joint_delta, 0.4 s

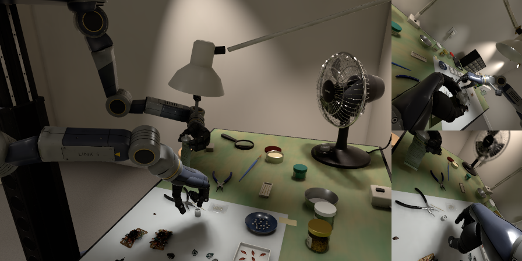R joints 26 39 -67 64 55 -50 -32, 528 -40 65, 0 0 -100, 58 82 0, 20, tips 15 23 124, 15 72 126, 6 43 75, -10 40 66, -22 39 60. L joints 50 15 -23 57 87 -93 -13, 421 177 145, -21 -98 -4, -97 20 15, 27, tips 16 -24 124, 24 -66 125, 7 -66 125, -10 -42 56, -22 -42 51. Torso joints 655. Camera 811 -621 518, -38 85 -35, 92 40 -4

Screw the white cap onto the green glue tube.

R420505511458479539548499t500499501i500499499m500500500r500500499l501500500 L442581496354584428401485t501491498i499503499m500505498r500500500l501501501
